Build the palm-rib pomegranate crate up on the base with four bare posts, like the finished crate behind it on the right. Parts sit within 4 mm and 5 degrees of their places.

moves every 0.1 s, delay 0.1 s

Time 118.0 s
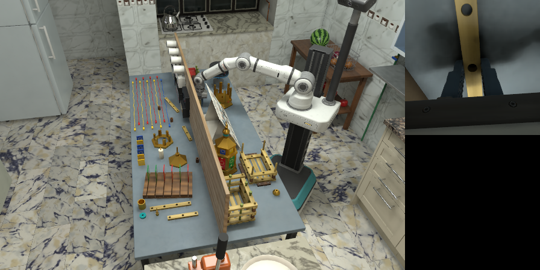C540 R492840752500600500600500495022e565734723

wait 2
R500487500
R501473501500499500500
R507456504501492500500
R514445507501484500500
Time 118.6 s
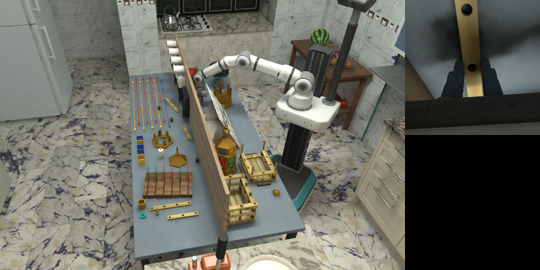C540 R492835752500600500600500495021e566730722

R522440509501475500500
R530442508502468500500
R536446500502466500500
R540450490502467500500
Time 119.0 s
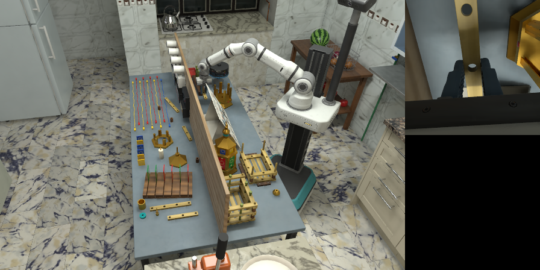C540 R501811755499600502595501530021e575706722

R541457477502472500500
R540464467501477500500
R538473456500482500500
R536479448500486500500
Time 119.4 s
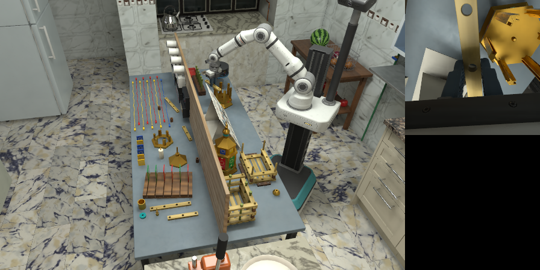C540 R518792747496600504575500566021e590682714

R533485443500489500500
R531490440500490500500
R528495439500490500500
R526497437500490499500
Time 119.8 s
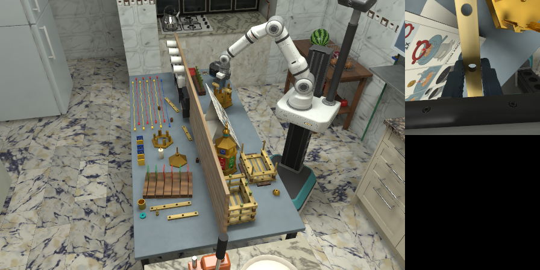C540 R533786724495600504561500579021e603667701

R525499436499488499500
R524501436499487499500
R523502436499486499500
R522502435499486498500
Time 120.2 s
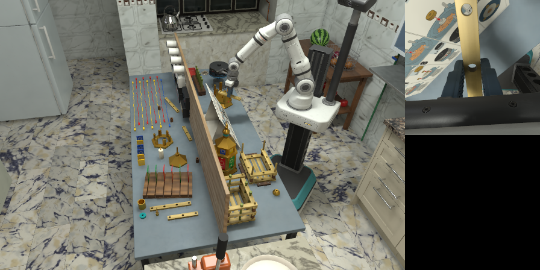C540 R544785697495600503546499589021e612661689

R521503434498486498500
R521504435498486499500
R522504435499486499500
R522504434499486498500
